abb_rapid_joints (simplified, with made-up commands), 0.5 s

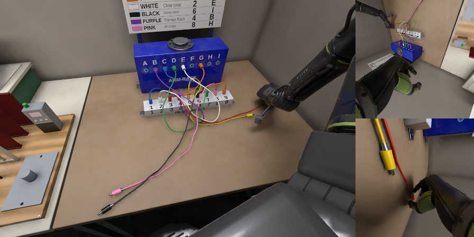R joints -42 133 -29 106 -3 -40 109, 387 -637 16, -2 -72 -70, 100 -1 -1, 14, tips 15 27 124, 16 70 126, 7 44 70, -10 41 62, -21 40 57. L joints 133 11 -121 24 -33 89 53, 634 165 483, 81 2 -59, 38 75 54, 14, tips 15 -26 124, 15 -68 126, 6 -43 74, -10 -40 66, -21 -39 60. Torso joints 390. Base. Head -26 49. Camera 93 -36 506, 59 -29 -75, -44 -90 0
T_ROB_R: MoveAbsJ [-42.1,132.6,-28.5,106.2,-2.8,-40.4,109.4], v10, fine, tool0;
T_ROB_R: g_MoveTo 14.3;
T_ROB_R: Set_thumb [14.5,27.4,124.2];
T_ROB_R: Set_index [16.0,69.6,125.7];
T_ROB_R: Set_middle [6.6,44.0,69.5];
T_ROB_R: Set_ring [-9.5,40.5,61.9];
T_ROB_R: Set_little [-21.4,39.9,56.7];
T_ROB_L: MoveAbsJ [133.3,11.2,-121.3,24.1,-32.7,88.8,52.7], v10, fine, tool0;
T_ROB_L: g_MoveTo 14.3;
T_ROB_L: Set_thumb [15.1,-26.1,124.2];
T_ROB_L: Set_index [15.2,-67.6,125.5];
T_ROB_L: Set_middle [6.2,-43.2,74.0];
T_ROB_L: Set_ring [-9.5,-40.0,65.8];
T_ROB_L: Set_little [-21.4,-38.8,59.8];
Set_torso [389.9];
Set_base [0.0,0.0,0.0];
Set_head [-25.9,48.8];

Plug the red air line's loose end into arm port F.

T_ROB_R: MoveAbsJ [-43.8,131.5,-27.1,105.3,-2.8,-40.9,109.0], v20, fine, tool0;
T_ROB_R: g_MoveTo 14.1;
T_ROB_R: Set_thumb [14.7,25.9,124.2];
T_ROB_R: Set_index [15.6,67.2,125.7];
T_ROB_R: Set_middle [6.6,43.5,73.5];
T_ROB_R: Set_ring [-9.5,40.5,65.8];
T_ROB_R: Set_little [-21.4,39.2,59.0];
T_ROB_L: MoveAbsJ [133.1,10.8,-121.3,23.5,-32.7,89.0,52.6], v10, fine, tool0;
T_ROB_L: g_MoveTo 14.0;
T_ROB_L: Set_thumb [15.9,-25.4,124.4];
T_ROB_L: Set_index [15.1,-67.9,125.3];
T_ROB_L: Set_middle [6.3,-43.2,74.1];
T_ROB_L: Set_ring [-9.6,-40.0,65.7];
T_ROB_L: Set_little [-21.4,-38.8,59.6];
Set_base [0.1,0.0,0.0];
Set_head [-25.8,48.8];
